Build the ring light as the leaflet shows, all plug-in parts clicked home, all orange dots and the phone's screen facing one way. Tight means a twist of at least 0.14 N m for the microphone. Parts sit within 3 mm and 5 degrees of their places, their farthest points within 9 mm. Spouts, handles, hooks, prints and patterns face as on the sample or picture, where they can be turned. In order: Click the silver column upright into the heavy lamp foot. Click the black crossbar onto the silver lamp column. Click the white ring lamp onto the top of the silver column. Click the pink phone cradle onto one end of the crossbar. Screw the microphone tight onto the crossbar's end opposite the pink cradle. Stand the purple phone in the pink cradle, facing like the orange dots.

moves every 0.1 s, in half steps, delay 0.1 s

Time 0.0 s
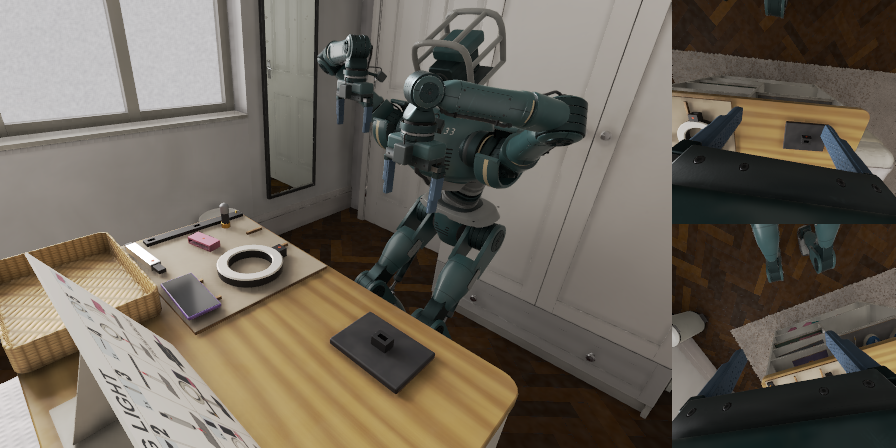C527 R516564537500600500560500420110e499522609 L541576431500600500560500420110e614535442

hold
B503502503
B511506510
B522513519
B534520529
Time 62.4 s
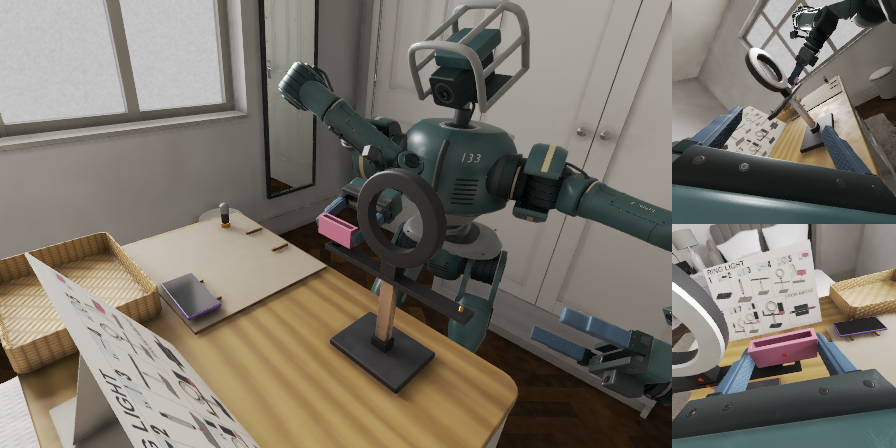C527 R503582405433534434429499571081e483529476 L580590357412484545516580558110e669577391

R501522498
R501526498
R502530497
R505538496
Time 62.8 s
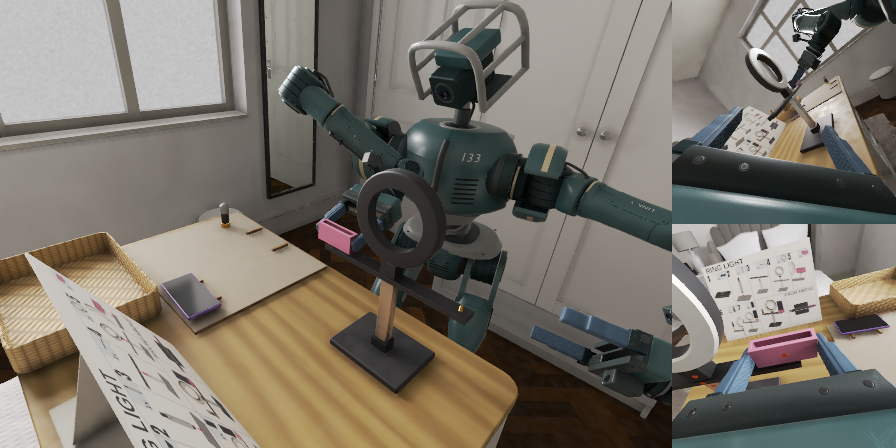C527 R503585405433533434430500571081e483531474 L580590357412484545516580558110e669577391

R505544494
R505542494505500496500e508512483
R505536494
R502522497
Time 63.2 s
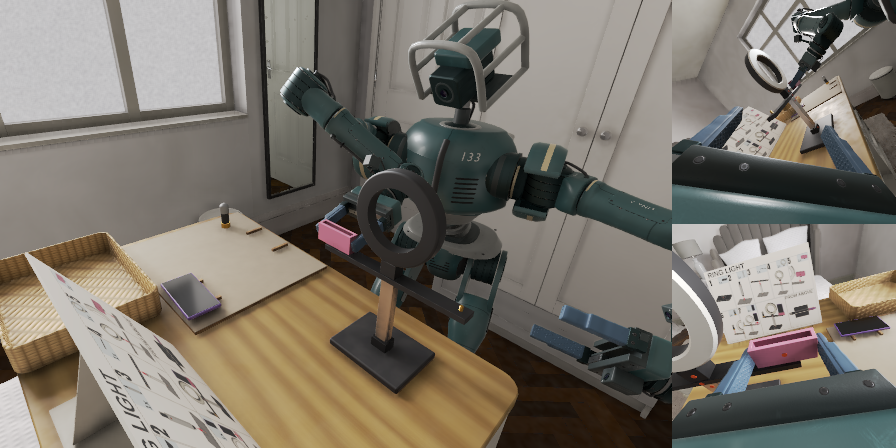C527 R503586405432529433430500571081e484531472 L580590357412484545516580558110e669577391

R501508498
R501502498
R500496500
hold
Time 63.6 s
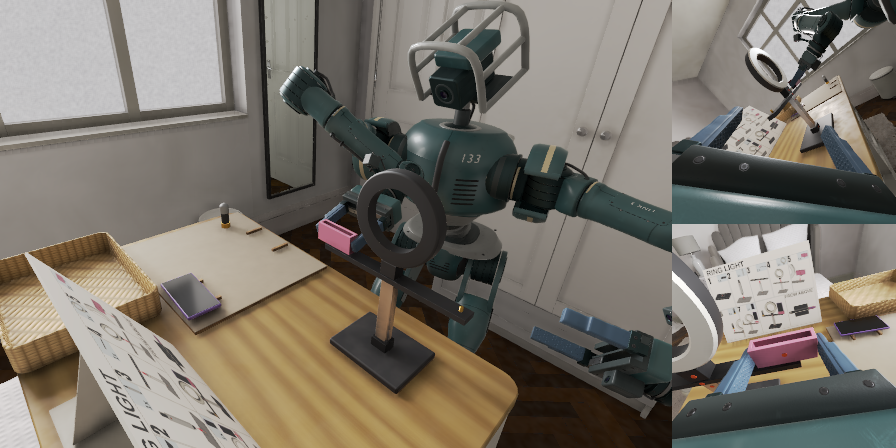C527 R503585405432532434430499571081e484531473 L580590357412484545516580558110e669577391

hold
R500498500
R500500500502500497515
hold
hold
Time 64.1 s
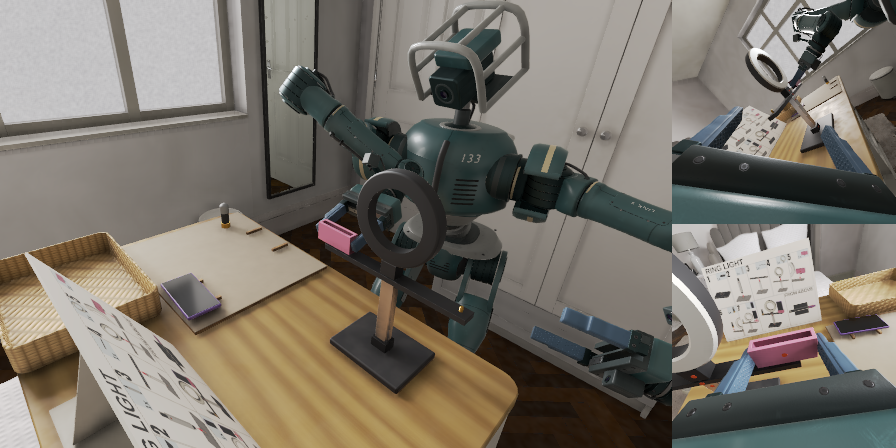C527 R503585405432533434430499571084e484530474 L580590357412484545516580558110e669577391

hold
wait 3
R500502500
hold
R500502500
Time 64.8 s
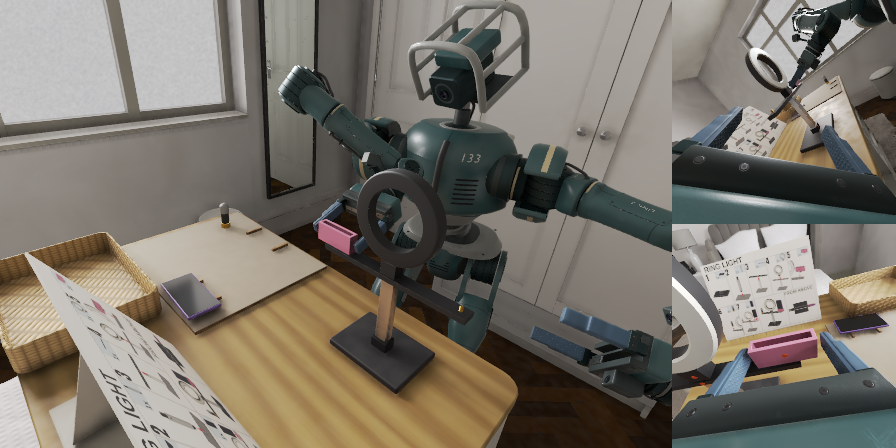C527 R503585405433534434430500571096e483530474 L580590357412484545516580558110e669577391

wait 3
R505498506
R512496511
R520490520
R525484529e515482504
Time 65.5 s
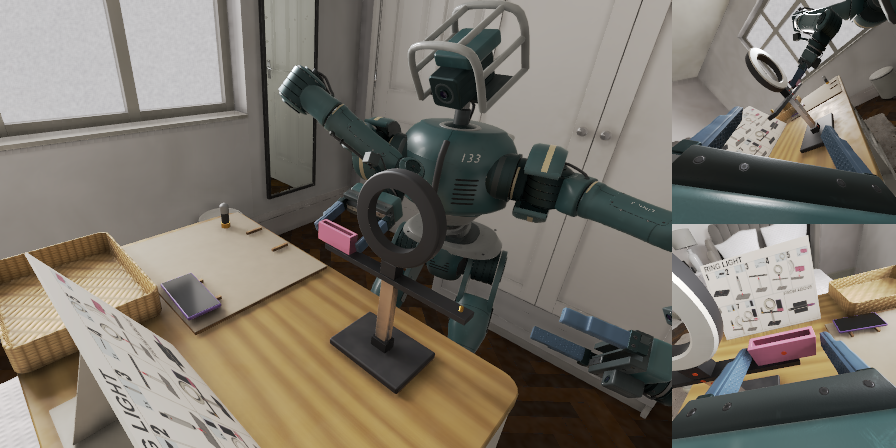C527 R503585405433534434430499571096e484530474 L580590357412484545516580558110e669577391

R524482544499504494500e510480510
R516482555497510488500e510470523
R491484568494520475500e495468546
R468486579493530467460e468482566
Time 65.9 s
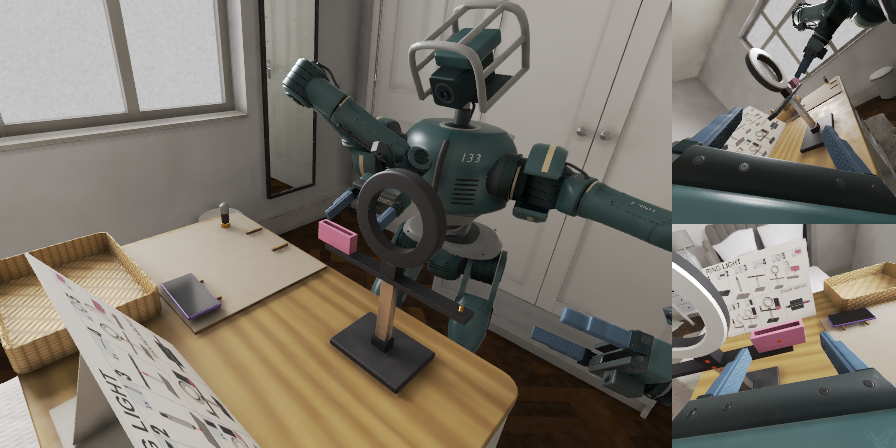C527 R508582413433536435431502573096e486526476 L580590357412484545516580558110e669577391

R443492585490536460460e441504581
R429496587489540459460
R422500586487542458462
R420504585489542459500
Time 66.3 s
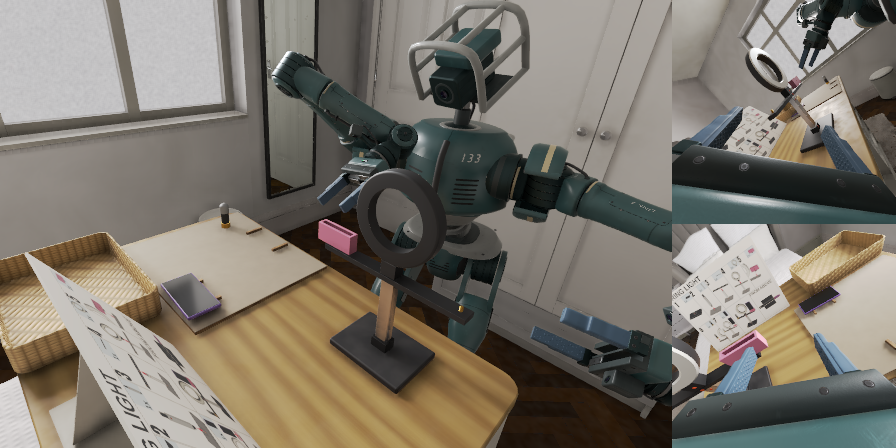C527 R501580429431549447451522584080e475525493 L580590357412484545516580558110e669577391

R418506581489544459500e441554621
R418508578490546460500e452558622
R416508577490546460500
R416510577489546462500
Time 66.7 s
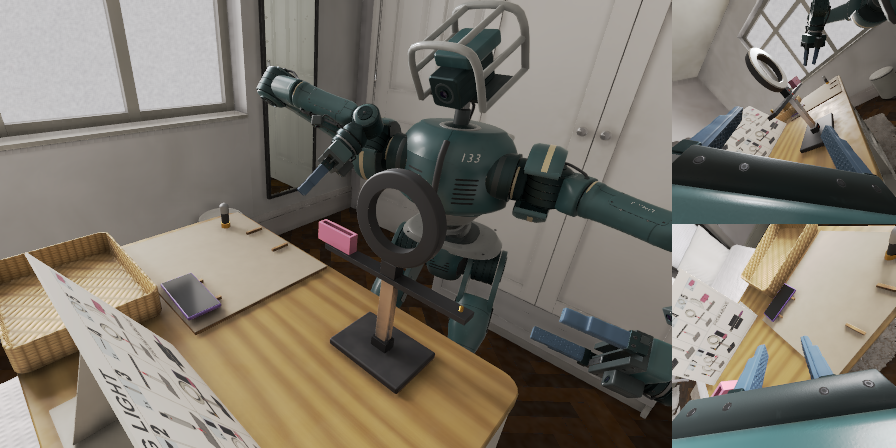C527 R482581449435568465493540591047e462536518 L580590357412484545516580558110e669577391

R417512575491546463500
R419514574492548464500
R417516573492548464500
R417518573494548465500
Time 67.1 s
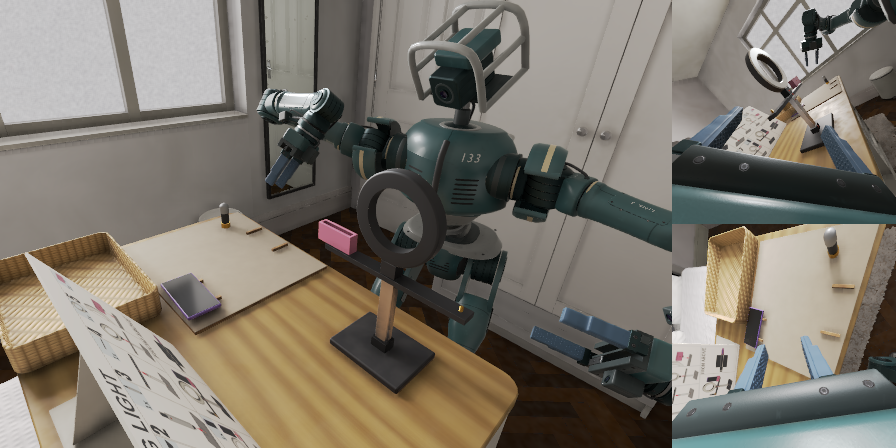C527 R465583464447583480535543584047e459554540 L580590357412484545516580558110e669577391

R418520571494548465500
R419522569495550466500
R419526569497550468500
R422530566497550468500
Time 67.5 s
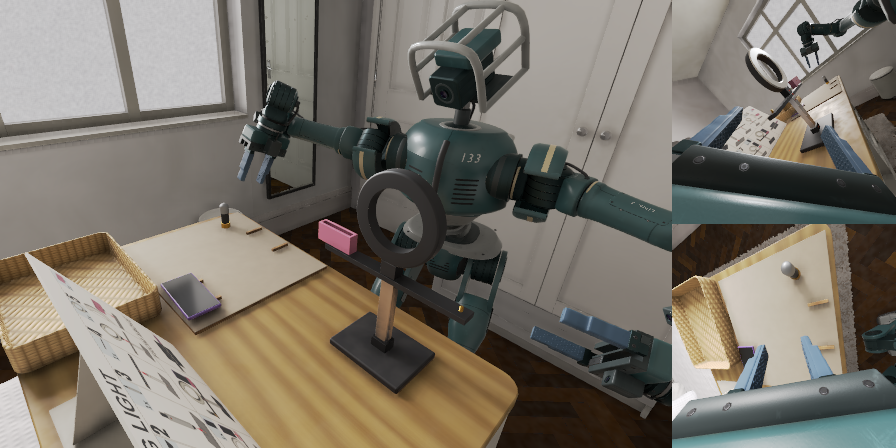C527 R448588479466593491571532563047e461567552 L580590357412484545516580558110e669577391

R424538563497552468500
R427544560499550469500
R440552550501544473500
R454554538503538477500
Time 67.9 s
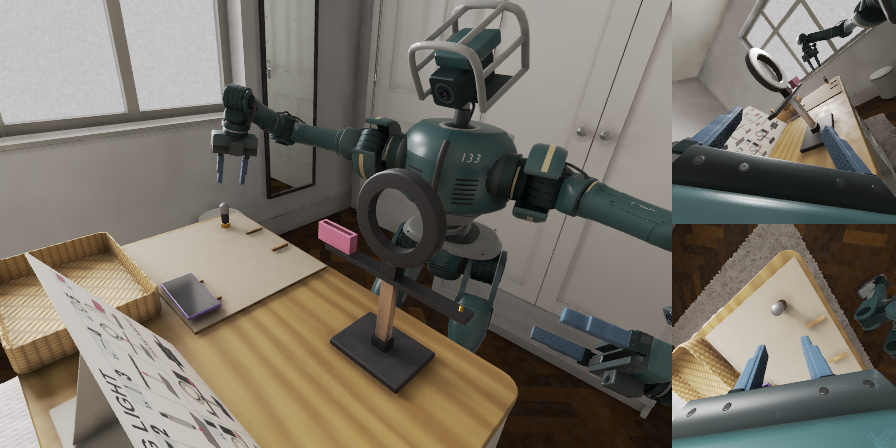C527 R432596493487599498594513532047e463573557 L580590357412484545516580558110e669577391

R471546521501526486500
R486532509500514493500
R496516502
R498506499
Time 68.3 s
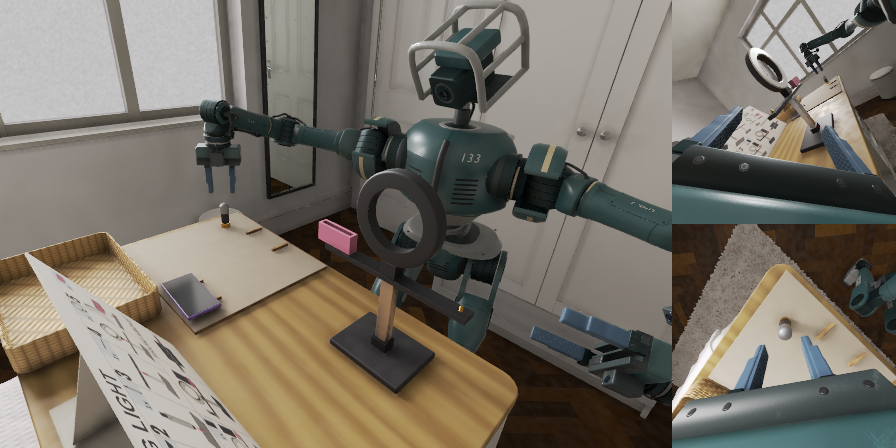C527 R426605499500600500599500513047e464575558 L580590357412484545516580558110e669577391

hold
R500500500
hold
hold
R501508498
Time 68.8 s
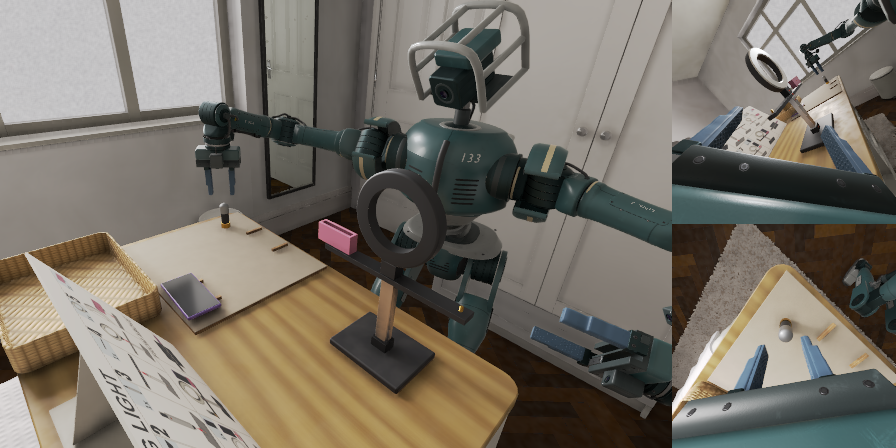C527 R425606499500600500599500512047e464575558 L580590357412484545516580558110e669577391

R501520498501500498500
R503532500
R503538500
R503540500
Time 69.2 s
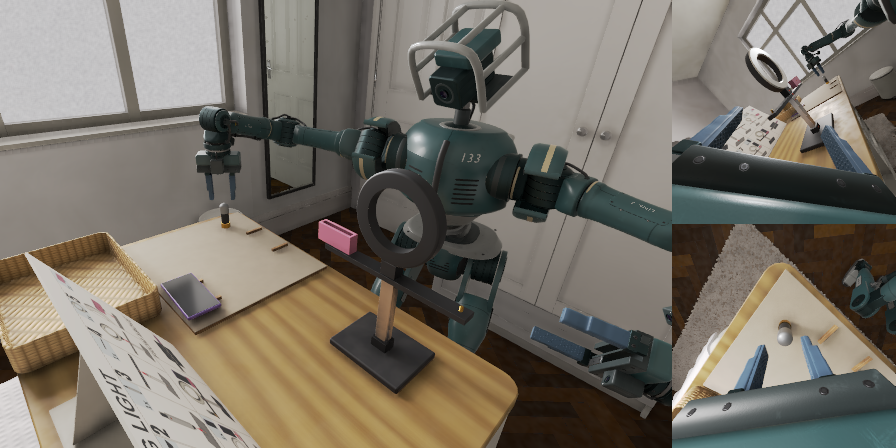C527 R426609499500600500599500512047e464575559 L580590357412484545516580558110e669577391

R500534500
R500524500
R500514500
R500506500
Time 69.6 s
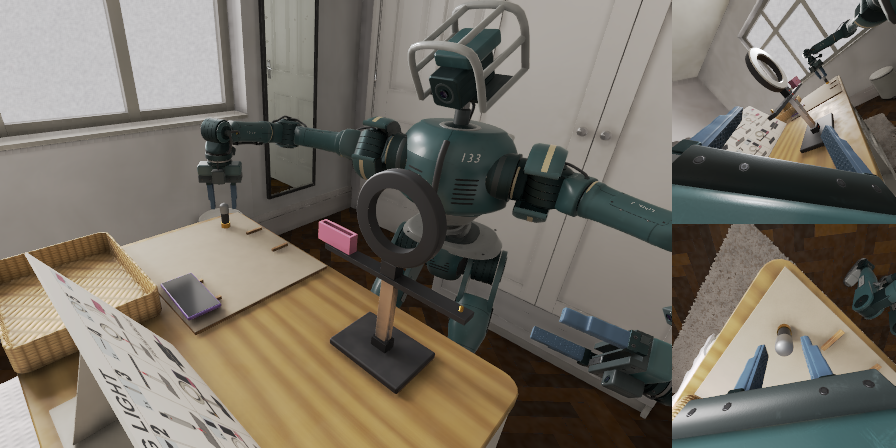C527 R426616499500600500599500512047e465576560 L580590357412484545516580558110e669577391

hold
hold
R500500500500500500473
hold
hold
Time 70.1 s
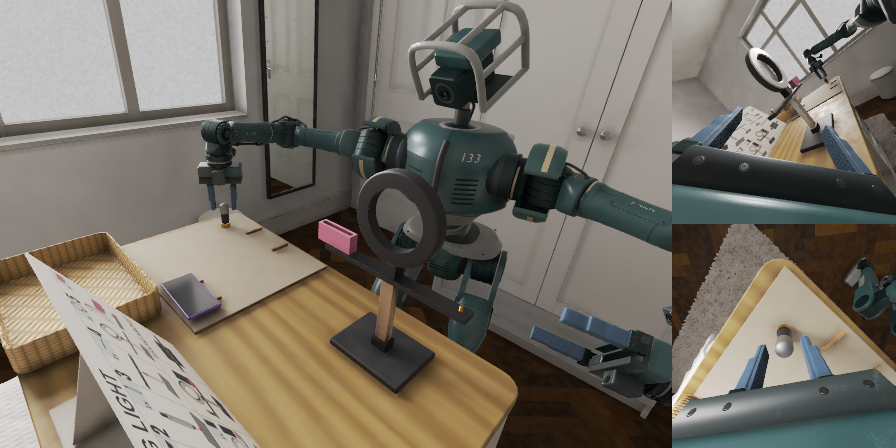C527 R426617499500600500599500512041e465576560 L580590357412484545516580558110e669577391

hold
hold
hold
R500496500
R500490500
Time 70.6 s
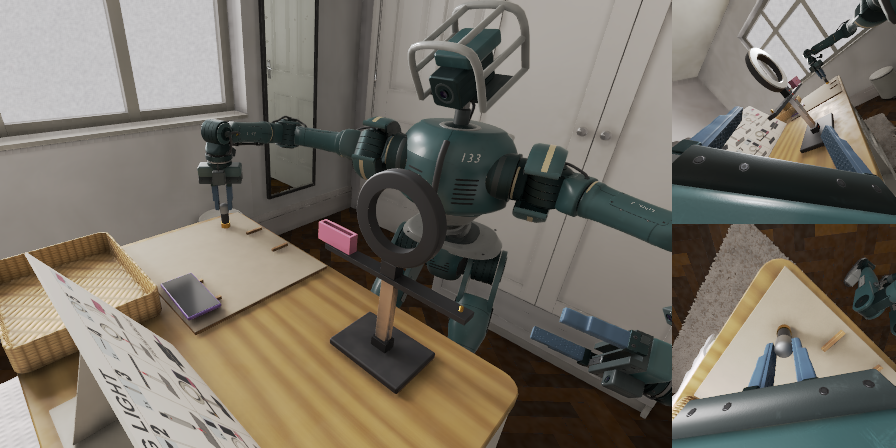C527 R426617499500600500599500512023e465576560 L580590357412484545516580558110e669577391

R500478500
R500462500
R500456500
R500460500
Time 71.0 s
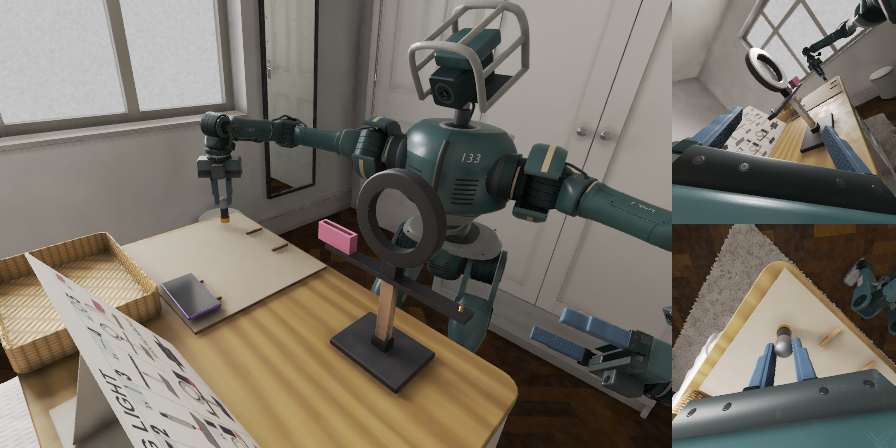C527 R426612499500600500599500512023e465576560 L580590357412484545516580558110e669577391

R500474500
hold
R500498500
hold
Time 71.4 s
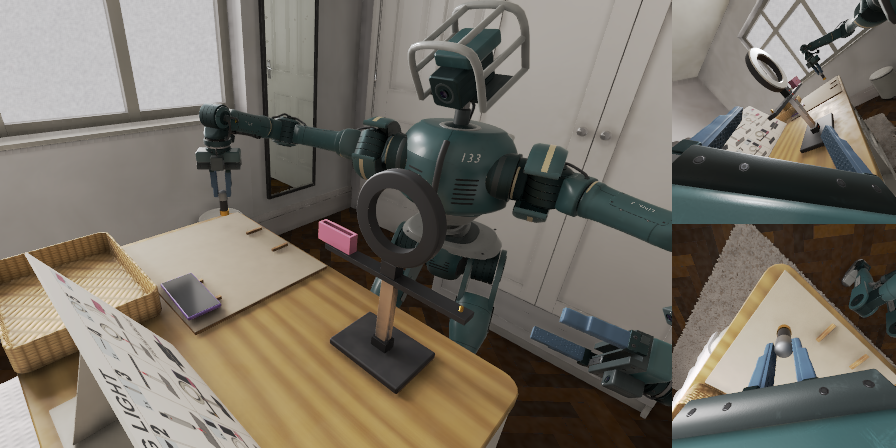C527 R426607499500600500599500512023e464575559 L580590357412484545516580558110e669577391

hold
B501502502
B504508510
B510517520
B514525529
B517529533
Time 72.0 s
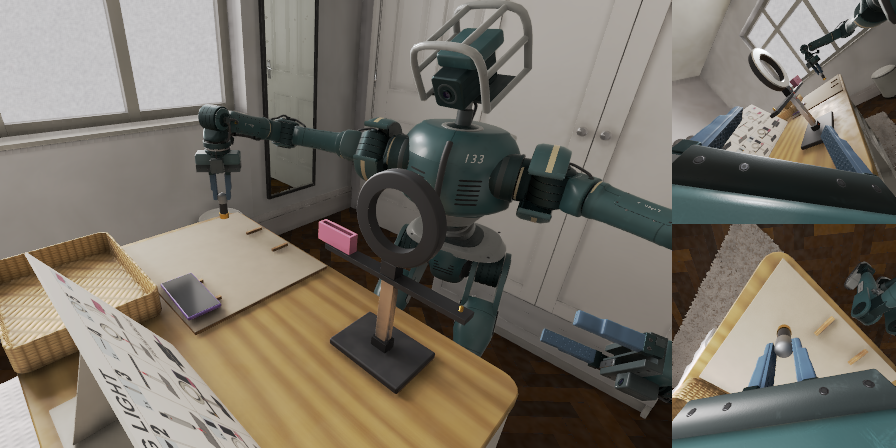C527 R428607491500600500599500515023e464575552 L586590354411484543514580559110e674577390

B516529532
B514525528
B510518521
B505509511
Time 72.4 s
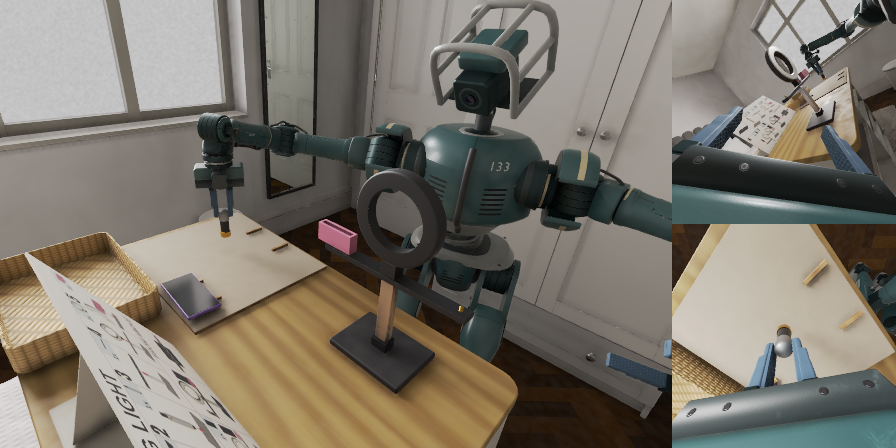C527 R435607468500600501597500523023e466575529 L603591343408484536509580560110e690577387

hold
hold
hold
hold
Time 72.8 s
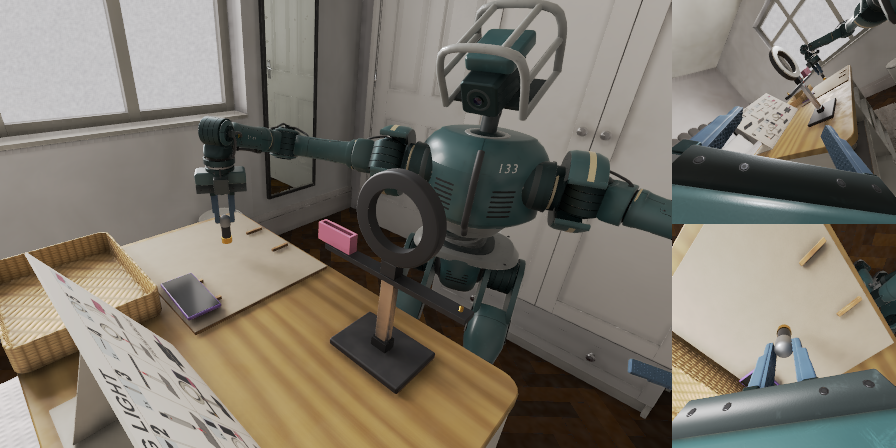C527 R437607460500600501597500526023e467575525 L610590340407484533508580560110e693577387

hold
R504490499500496500500
R514478497500492500500 L499500501
R531462492500478500500 L497498503501500499500
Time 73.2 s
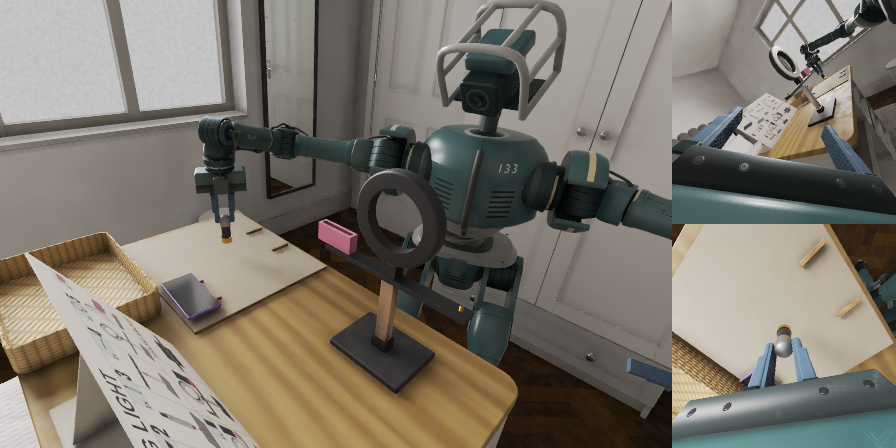C527 R437607460500600500596500527023e467575525 L610590341407484533508580560110e693577387

R544452487500468500500 L497498503
R538462487500472500500 L499498501
R524480493500482500500 L499500501
R516492496501488499500 L499498501501500499500
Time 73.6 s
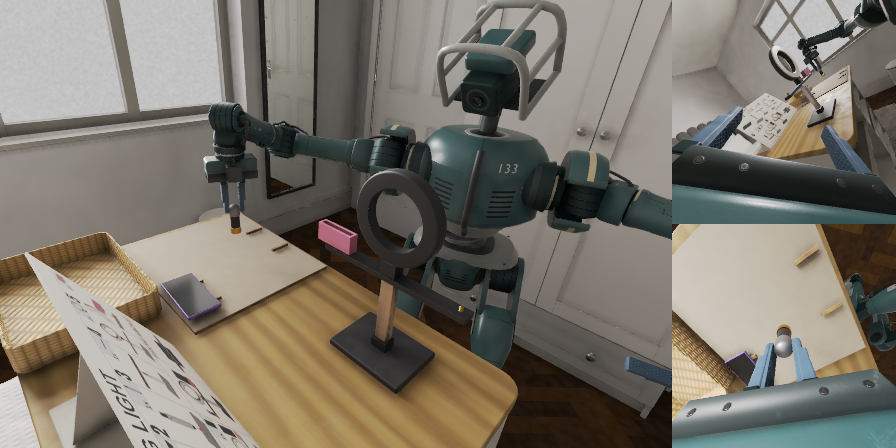C527 R444599458500600500591500542023e466573523 L609590341407485533508579561110e693577387

R513492496500490500500 L499498501
R513492496500490500500 L499500501
R513492496500490500500 L499500501501502501500
R513492496500492500500
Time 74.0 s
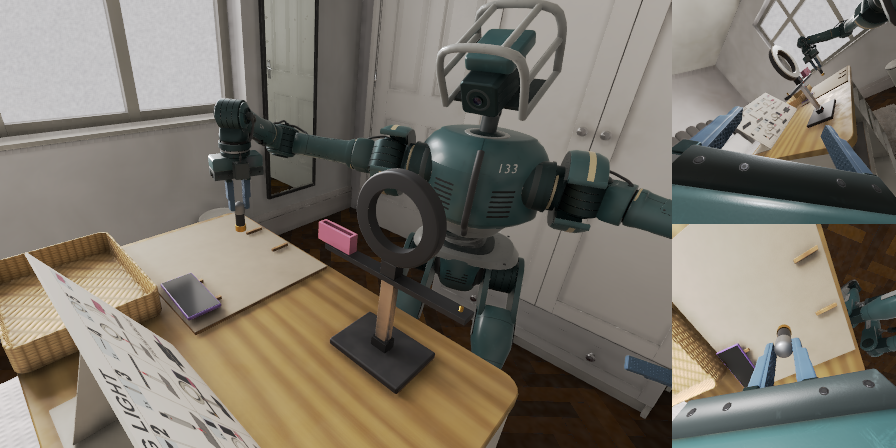C527 R448597457500600500586500551023e466572522 L609590341407485533509579561110e694577387

R514492494500492500500
R513492496500490500500 L499500501
R513492496500490500500 L499500501501500499500
R514492494500490500500 L499500501
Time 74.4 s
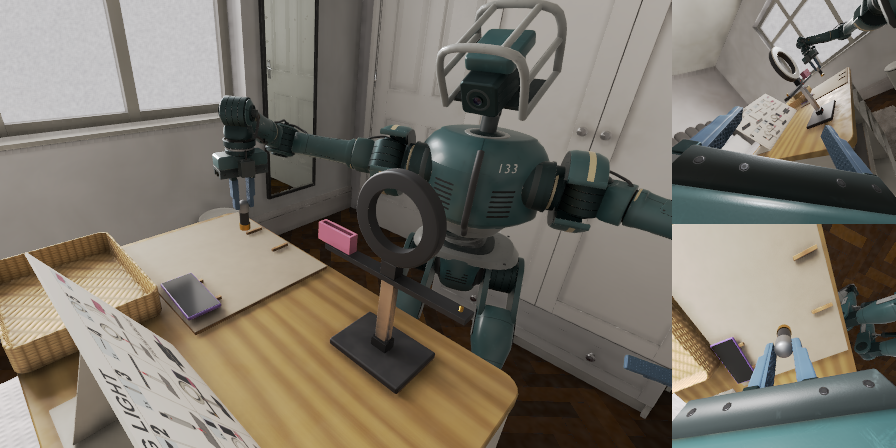C527 R450595456500600500583500556023e466572522 L609590341407484533509578561110e693577387

R514490494500490500500
R513490496500490500500 L499498501
R531480492500478500500e497488492 L496496504501500499500
R564466479500454500500 L491494506503502497500
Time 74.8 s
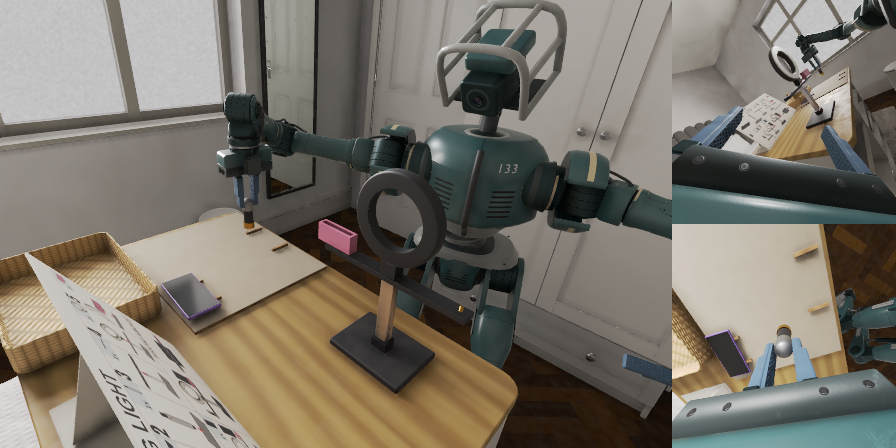C527 R453593455500600501578500562023e465571521 L608590342407485533509578562110e693577387

R588458466500438500500e496456473 L489494508507502496500
R595460462501434499500e500434475 L486494511507502496500
R595462462501434499500e504426470 L484492513507502496500
R596462461500434497500e506428463 L483492514509502494500
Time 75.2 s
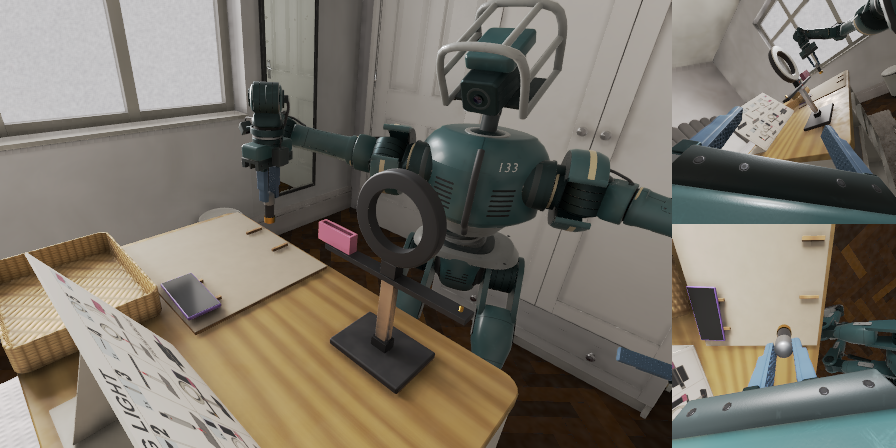C527 R469586449500600500549500587023e465562516 L606589343407486534512575565110e694576388

R598466456500432497500e507430453 L483492514509502494500
R595468454500432497500e511430446 L483490514509504494500
R593470452500434500500e516432439 L483490514510504496500
R593470449499434499500e520434435 L482490516510504496500
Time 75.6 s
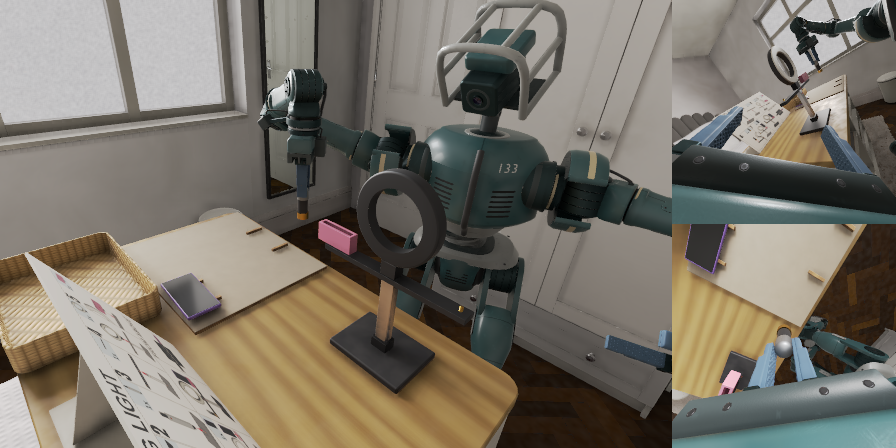C527 R489578440500600501503499600023e466547507 L603587346407487535516571569110e694575388

R595472448500432497500e526436429 L482490516509502494500
R593472447500432497500 L482490516510502493500
R592474442499434499500 L483490514510502493500
R591476441499434499500 L483490514509504494500
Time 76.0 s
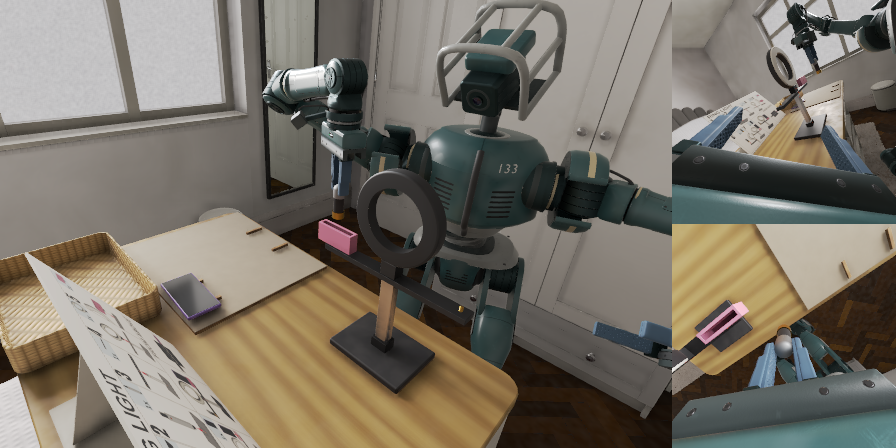C527 R508572430500600501456499590023e472534493 L599585350407489536521565573110e694574388

R589478439500434497500 L484492513507504496500
R588480435500434497500 L484492513507502496500
R585482432499434499500e553474411 L486492511507502496500
R582482430499434499500e560478412 L489492511507502496500
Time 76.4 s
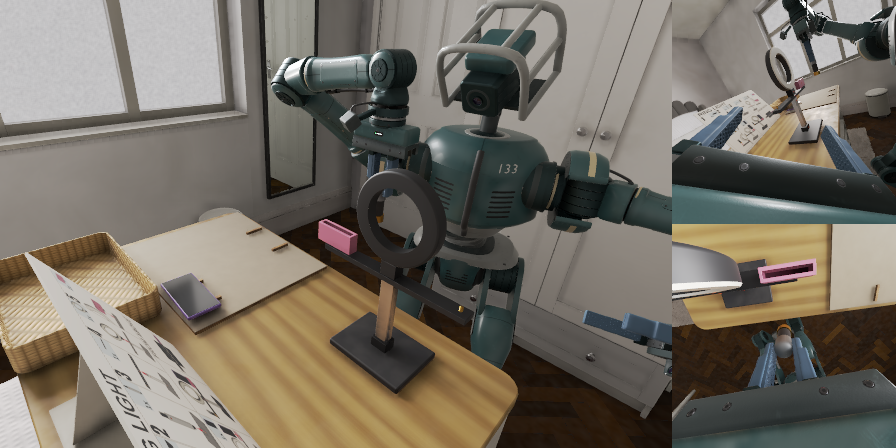C527 R526567417500600501420500560023e480526474 L595583352408490537525560576110e694574388

R579484427499434499500 L490494510506502497500
R575488422499434499500 L490496507506502497500
R568490415499434499500 L491496506
R561494411500434500500 L494498506503500497500
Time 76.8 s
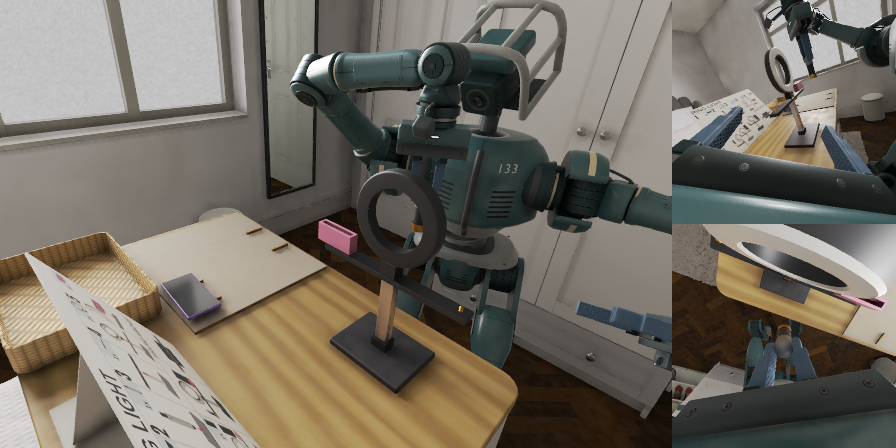C527 R543564402500600501401500516023e493524455 L593581354408491538527555579110e694573388

R550498405500434500500 L497498503501500499500
R537502401499436499500 L499498501
R517508398499446499500
R497514401497460500500
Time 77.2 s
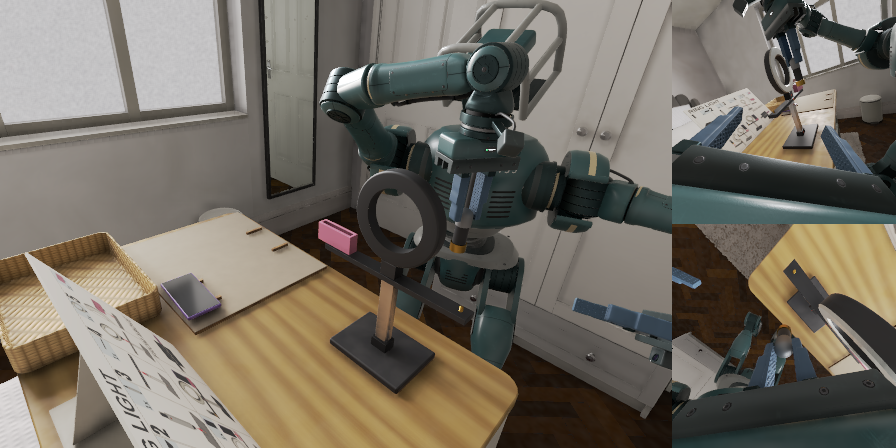C527 R554563382501600501405501469023e509528438 L592581355408491538528554579110e694573388

R482518411497476500500
R470518428497490500500
R472518452499498501500
R479516473
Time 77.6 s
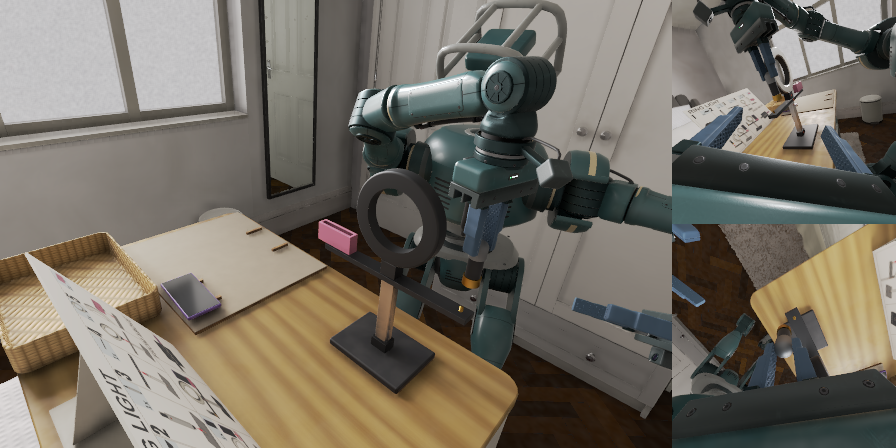C527 R552567364501600501413502450023e521535428 L592581355408491538528554579110e694573388

R489512489
R496510496
hold
R499504499
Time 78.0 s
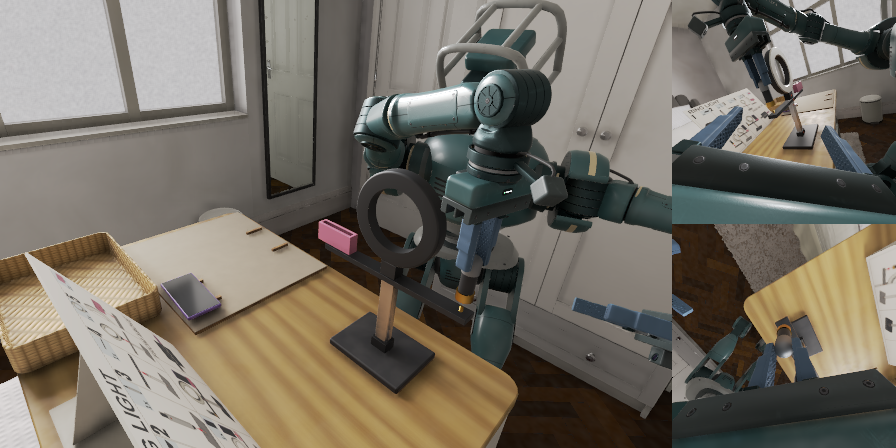C527 R549569360500600501413501450023e523537427 L592581355408491538528554579110e694573388

hold
hold
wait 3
R500502503
R500506503497500500500
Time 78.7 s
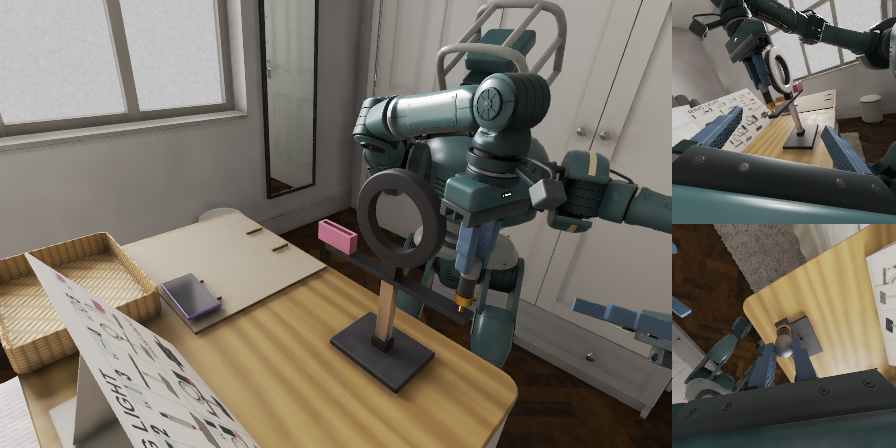C527 R549570360500600500413501450023e523538427 L592581355408491538528554579110e694573388

R500510503
R500510500
R500512500
R500512500
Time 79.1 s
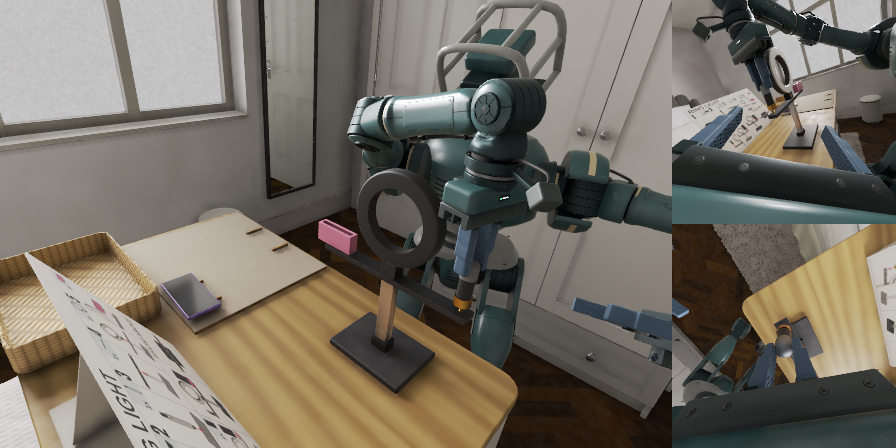C527 R549572361500600499413500450023e520538427 L592581355408491538528554579110e694573388

R500510500
R500508500
hold
hold
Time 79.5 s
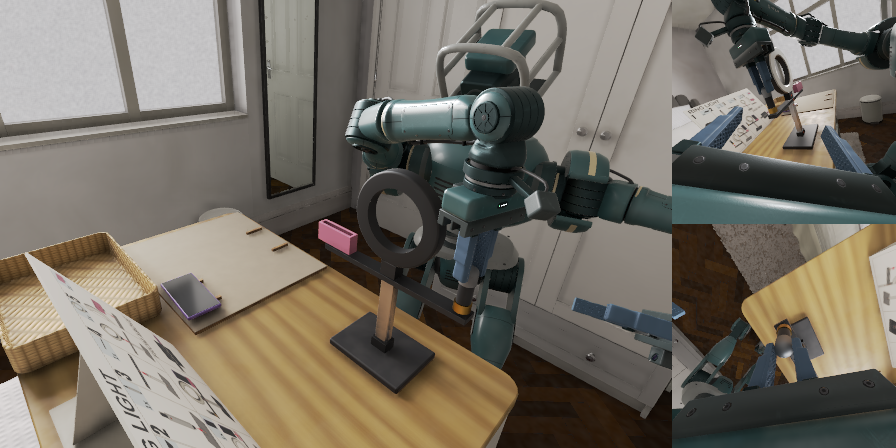C527 R549574360500600499413500450023e519539427 L592581355408491538528554579110e694573388

hold
R499502501504500504500
R499502501508506509500
R499502501506544509500
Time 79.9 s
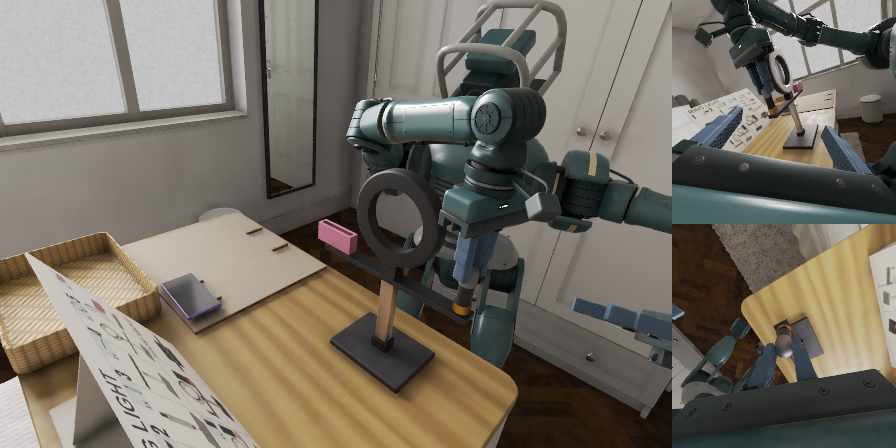C527 R549574360499600501413499451023e520539427 L592581355408491538528554579110e694573388

R499502501501586507500
R499502501497608506500
R499502501497612506500
R499500501497614506500e507486507
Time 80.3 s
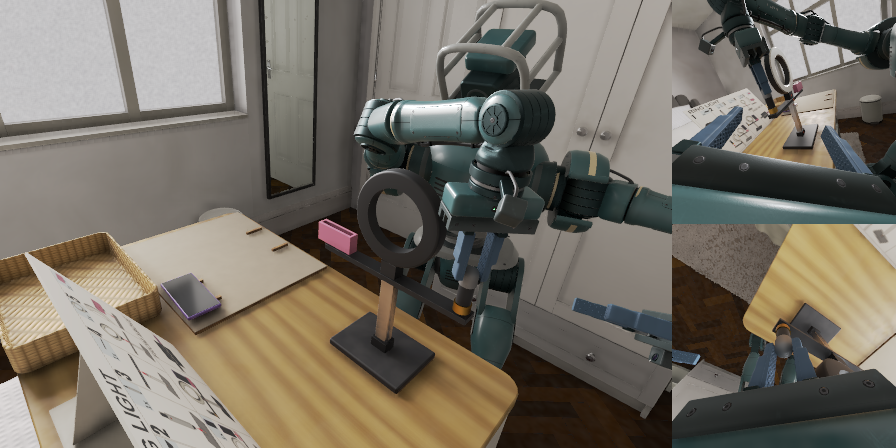C527 R549574361497600503400497508023e523538426 L592581355408491538528554579110e694573388

R497500500497614506500
R499500501497614506500
R499502501497614506500
R499502501497614506500
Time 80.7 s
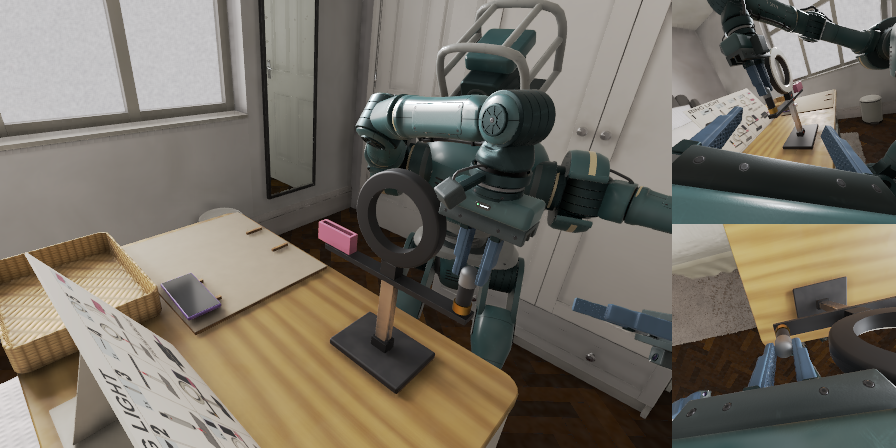C527 R549574360497600503437496577023e524536427 L592581355408491538528554579110e694573388

R499502501497612506500
R497502503496614504500
R497502503497614503500
R497502503497614503500
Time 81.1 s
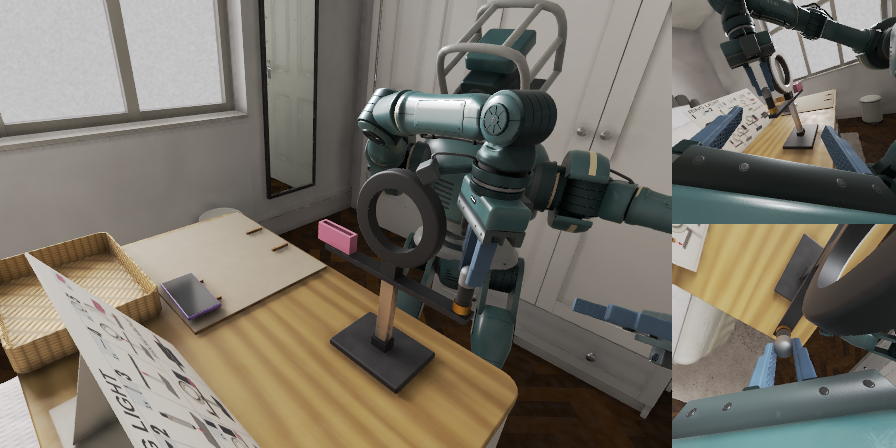C527 R549574360496600502502498600023e525534428 L592581355408491538528554579110e694573388

R497502503499606504515
R497502503499568504500
hold
R500500500500504500500
